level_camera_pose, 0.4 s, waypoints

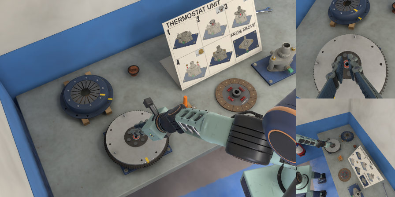R -110 1148 663, -54 77 34, 54 1 84, 14. Base. Camera 1254, -5 82 57, 100 6 0
R473787416446577534554501584014 B500500500

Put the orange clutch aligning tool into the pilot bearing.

R483776421448578534555501584041
